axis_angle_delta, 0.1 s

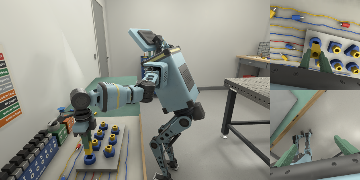R 307 -303 331, 0 0 -100, 0 -100 0, 110. L 109 844 112, 0 0 -100, 46 -89 0, 25. Base. Camera -337 1185 528, 48 -81 -33, -87 -49 -4

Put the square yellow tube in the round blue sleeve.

left position: 0.0 0.0 -0.2; gripper: 1.6
